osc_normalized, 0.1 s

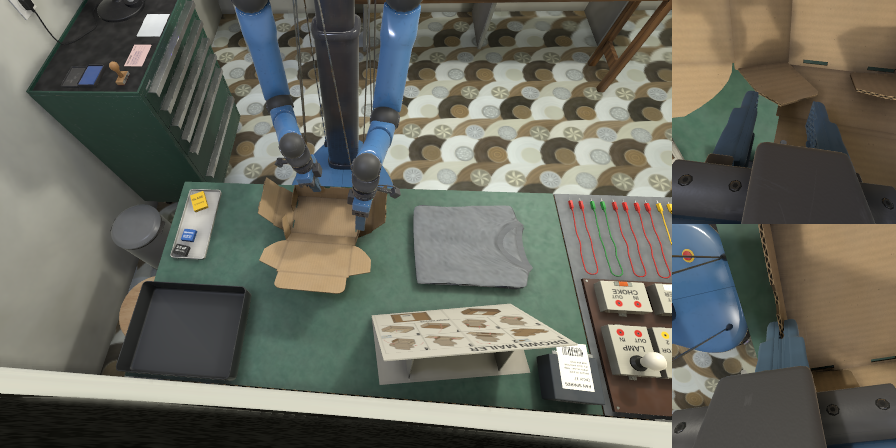R 435 -35 66, 2 22 -98, 100 -3 1, 3. L 572 127 106, 20 -4 -98, -97 16 -20, 46. Base. Camera 1070 141 1088, -44 -9 -90, -8 100 -6

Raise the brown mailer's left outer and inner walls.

[0.000, 0.000, 0.000, 0.000, 0.000, 0.000, 1.00, 0.001, 0.001, -0.025, 0.000, 0.000, 0.000, 0.01, 0.000, 0.000, 0.000]
